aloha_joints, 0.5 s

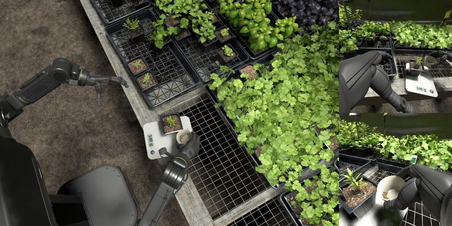R joints 24 13 -33 90 26 -44 43, 584 4 115, 13 61 -78, 99 0 17, 54, tips 12 7 104, 18 74 105, 4 73 105, -10 68 102, -23 70 92. L joints -21 34 25 134 67 -64 38, 400 256 219, 16 -72 -67, -98 -21 0, 81, tips 13 24 95, 18 -103 96, 3 -103 97, -10 -103 94, -24 -98 77. Torso joints 736. Camera 419 -178 1007, 17 32 -93, 89 -45 0
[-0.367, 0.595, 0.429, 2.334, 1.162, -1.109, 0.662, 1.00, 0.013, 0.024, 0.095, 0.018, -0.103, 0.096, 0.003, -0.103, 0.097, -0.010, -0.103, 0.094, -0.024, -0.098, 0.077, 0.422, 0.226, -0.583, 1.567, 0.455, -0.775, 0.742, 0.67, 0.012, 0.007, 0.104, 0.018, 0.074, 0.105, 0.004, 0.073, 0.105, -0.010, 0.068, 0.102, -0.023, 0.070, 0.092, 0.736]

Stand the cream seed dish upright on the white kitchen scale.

[-0.365, 0.595, 0.428, 2.333, 1.161, -1.109, 0.664, 1.00, 0.013, 0.024, 0.095, 0.018, -0.103, 0.096, 0.003, -0.103, 0.097, -0.010, -0.102, 0.095, -0.024, -0.100, 0.076, 0.255, 0.192, -0.574, 1.659, 0.200, -0.809, 1.142, 0.49, 0.014, 0.023, 0.103, 0.018, 0.064, 0.105, 0.004, 0.067, 0.105, -0.010, 0.068, 0.102, -0.023, 0.069, 0.092, 0.736]
